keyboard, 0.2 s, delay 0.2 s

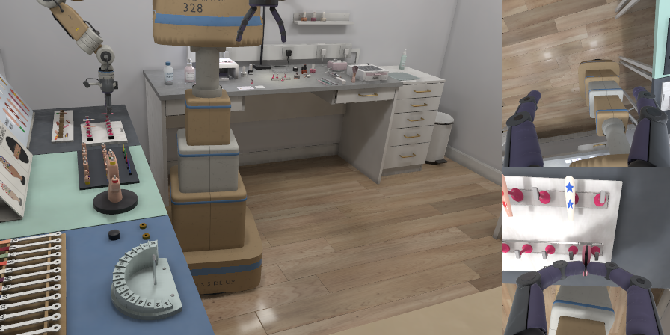R -544 588 1671, -3 100 -1, -36 0 93, 2, tips 0 -10 130, 0 8 130. L 45 226 1448, 0 100 0, -98 1 -18, 126, tips 0 75 146, 0 -74 147. Base. Camera 1412, 2 43 90, 100 -5 0

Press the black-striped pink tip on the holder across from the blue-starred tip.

R> s1 x2
